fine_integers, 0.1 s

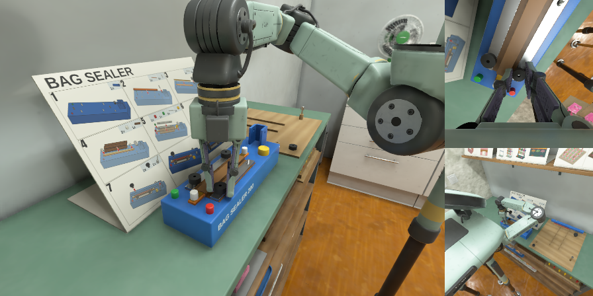R 498 172 87, -1 -1 -100, -89 -46 1, 23. Base. Camera 323 460 323, 46 -77 -45, -86 -51 0
49786,17220,8749,26777,-16253,-74,2291,0,0,0

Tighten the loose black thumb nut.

49899,17338,8751,26711,-16357,-76,3840,3,4,-2
